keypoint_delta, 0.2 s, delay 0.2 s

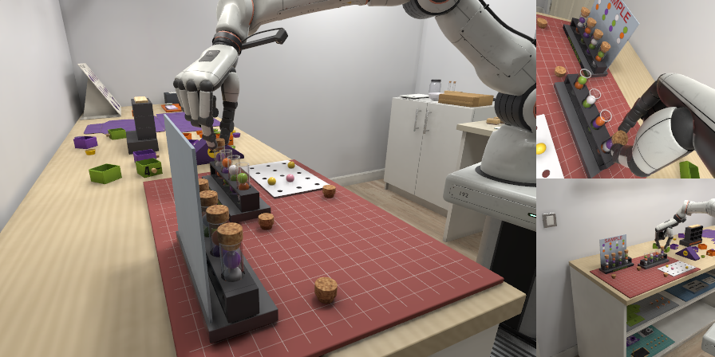R -112 161 686, -1 100 -2, -49 -2 -87, 9, tips 22 44 176, 23 84 178, 10 63 90, -14 61 80, -31 59 73. Camera 277, -1 35 94, 100 2 0

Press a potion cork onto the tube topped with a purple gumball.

R500513501498499492506500507t502529490i504470488m500501499r500501499l500500499
